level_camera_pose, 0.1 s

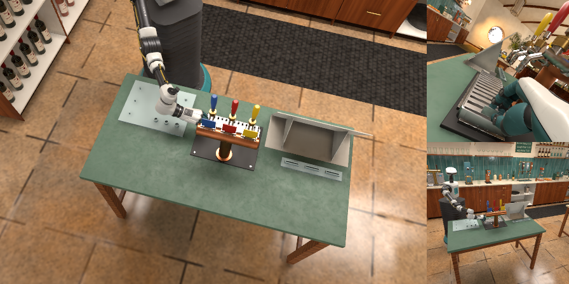R 45 1511 879, 53 85 -2, 81 -52 -27, 0, tips 13 41 123, 25 55 125, 6 50 123, -10 43 56, -22 42 51. Base. Camera 1552, 5 89 45, 100 -6 0
R511878470553585498581448473000t500500500i500500500m500500500r500500500l500500500 B500500500

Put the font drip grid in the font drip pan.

R511878469551586499583451472000t497514494i495485493m500498499l501500500
